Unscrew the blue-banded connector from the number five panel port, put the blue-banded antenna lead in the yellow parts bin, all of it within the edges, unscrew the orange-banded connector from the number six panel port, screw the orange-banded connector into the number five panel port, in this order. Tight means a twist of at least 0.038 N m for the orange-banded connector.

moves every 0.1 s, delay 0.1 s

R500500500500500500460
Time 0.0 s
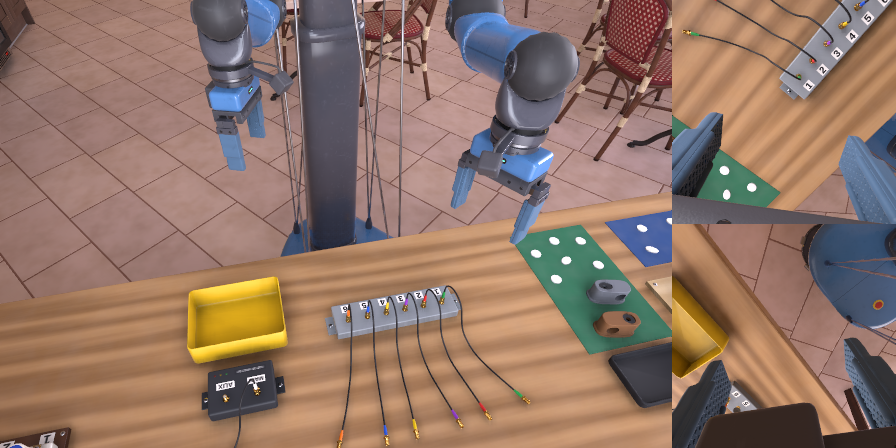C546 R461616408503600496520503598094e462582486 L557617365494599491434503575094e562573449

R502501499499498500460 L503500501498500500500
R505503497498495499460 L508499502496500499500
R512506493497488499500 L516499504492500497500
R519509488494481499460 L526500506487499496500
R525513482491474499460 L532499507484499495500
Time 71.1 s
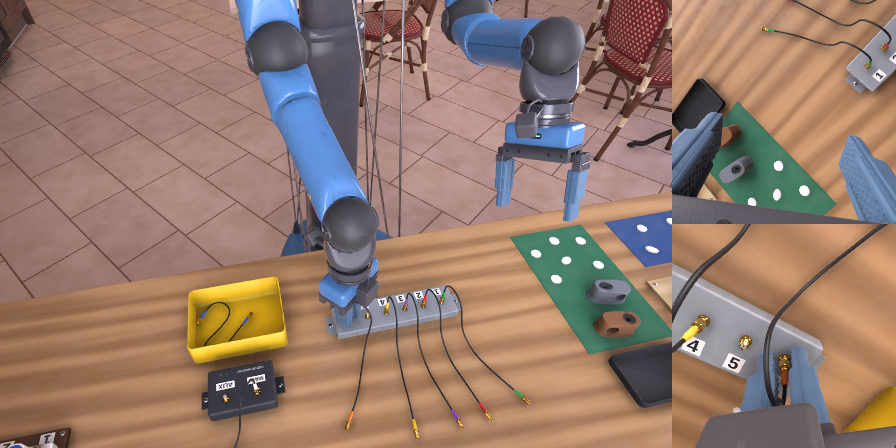C546 R505666354500600500431500428014e477577422 L577616370505591458434535567094e565583472

R500500500500554500500
R500500500500555500500
R500499500500555500500
R500499500500554500500
R500500500500554500500
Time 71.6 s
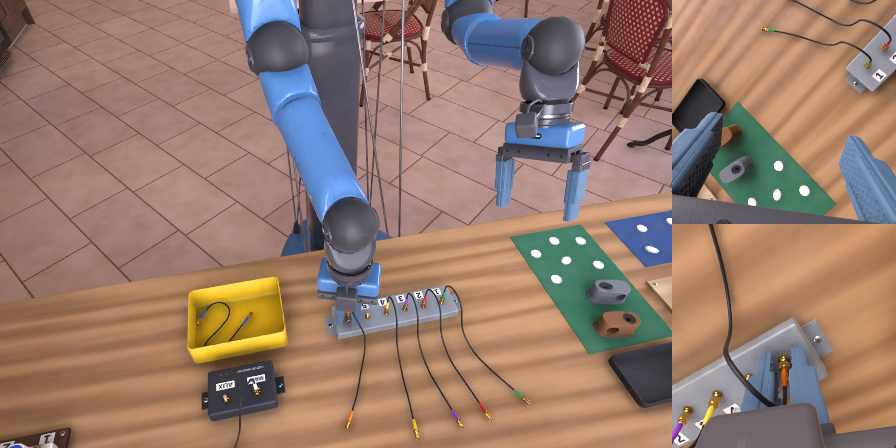C546 R505666354500600500403500524014e477577422 L577616370505591458434535567094e565583472

R500500500500554500500
R500499500500551500500
R500499500499546500500
R500500500499532500500
R500500501500514499500
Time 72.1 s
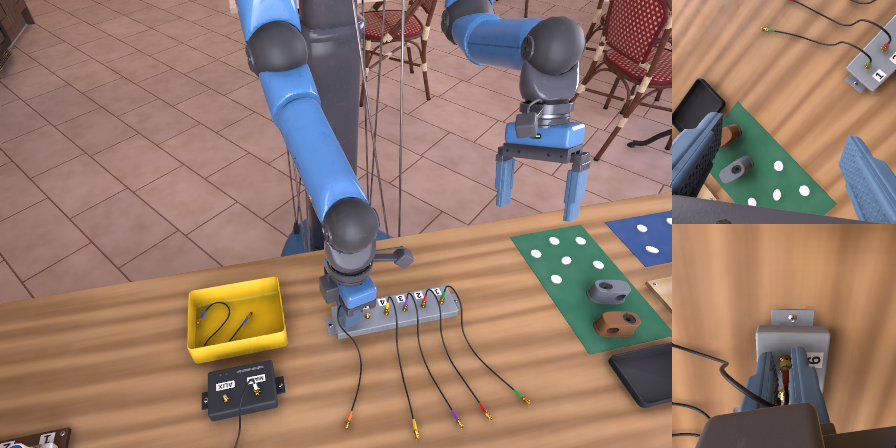C546 R505666354500600500467500594014e477577422 L577616370505591458434535567094e565583472

hold
R500500500500500500500
R500500500
R500500500500500500493
hold
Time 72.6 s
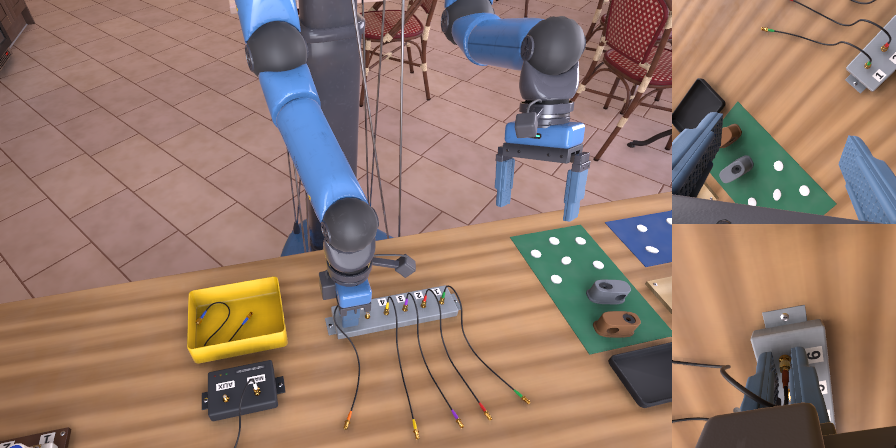C546 R505666354500600500479500598014e477577422 L577616370505591458435535567094e565583472

hold
hold
R500499500500499500500
R500499500500487500500
R500499500500471500497
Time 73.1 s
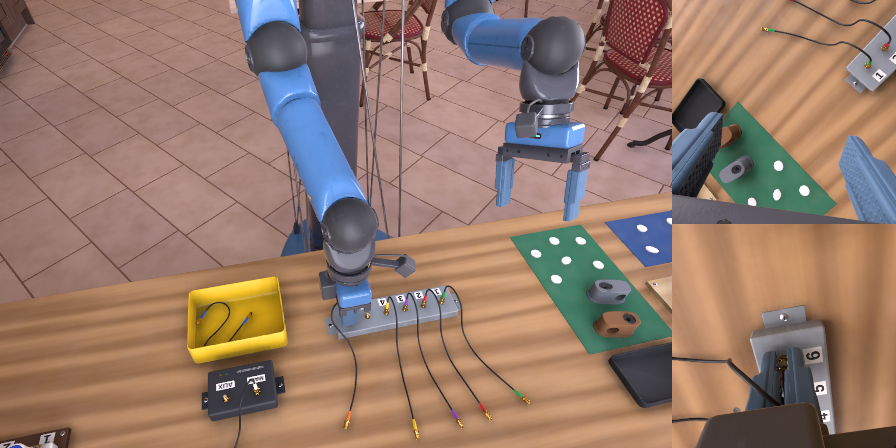C546 R505666354500600500478500598008e477577422 L577616370505591458434535567094e565583472

R500499500500458500504
R500499500500450500500
R500499500500447500500
R500499500500446500500
R500499500499446500500
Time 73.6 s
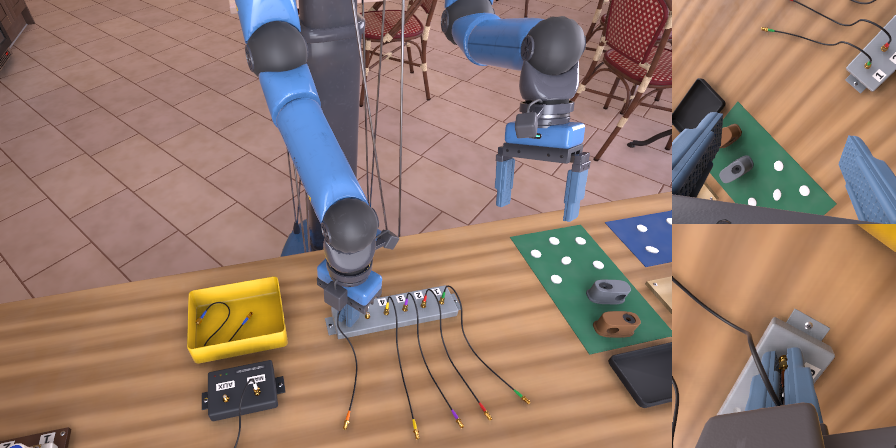C546 R505666354500600500415500552008e477577422 L577616370505591458434535567094e565583472

R500499500500446500500
R500499500500445500500
R500499500500445500500
R500499500500446500500
R500499500500446500500
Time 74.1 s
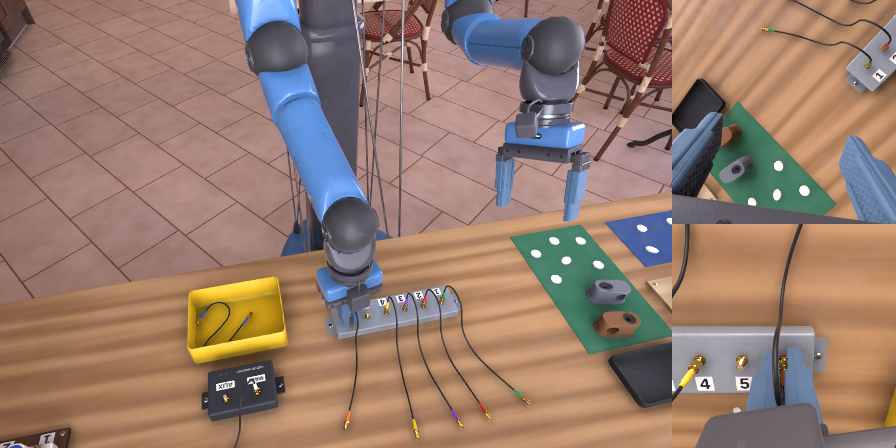C546 R505666354500600500412500452008e477577422 L577616370505591458434535567094e565583472

R500499500500446500500
R500500500500446500500
R500500500500450500500
R500500500499456500500
R500500500499471500500
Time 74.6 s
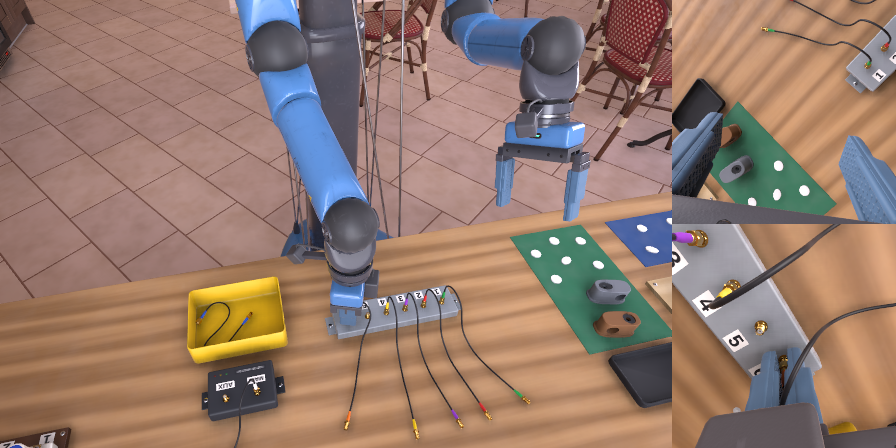C546 R506666354500600500495500400008e477577422 L577616370505591458435535567094e565583472

R500500500500489500500
R500500500500498500500
hold
hold
hold
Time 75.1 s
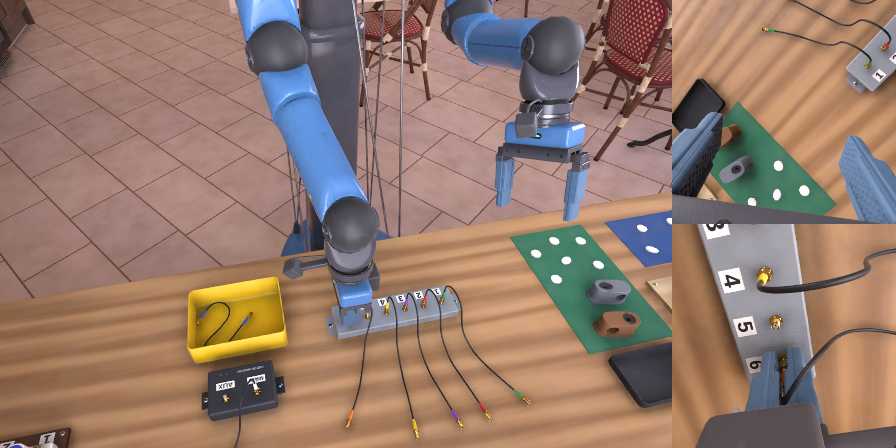C546 R506666354500600500521500402008e477577422 L577616370505591458435535567094e565583472

hold
hold
hold
hold
R500501500500500500510
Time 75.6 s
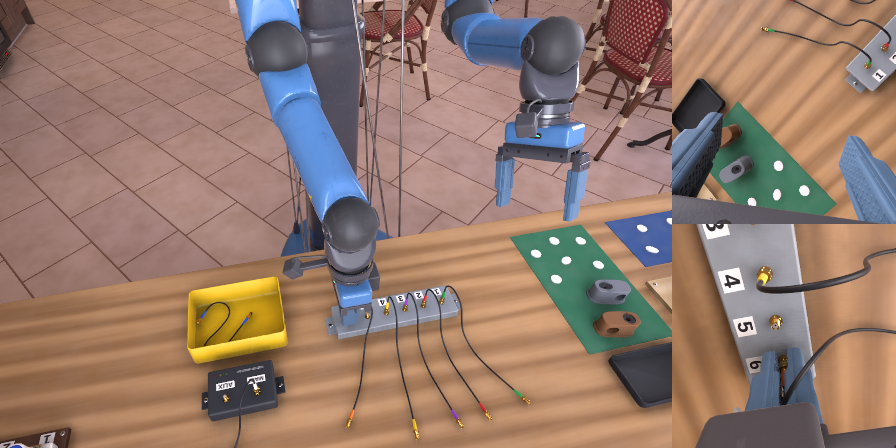C546 R506666354500600500521500402008e477577422 L577616370505591458434535567094e565583472

R500501500500500500506
hold
hold
hold
hold
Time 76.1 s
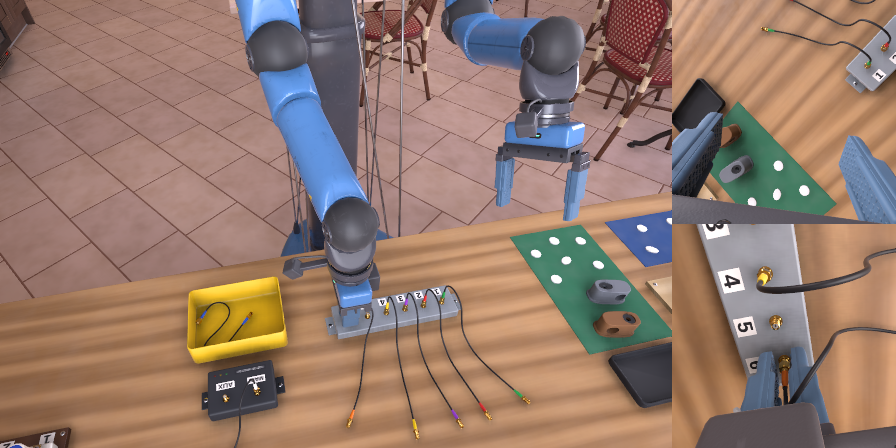C546 R505666354500600500521500402018e477577422 L577616370505591458434535567094e565583472

R500499500500505500500
R500499500500521500500
R500499500500536500500
R500500500500546500500
R500500500500552500500
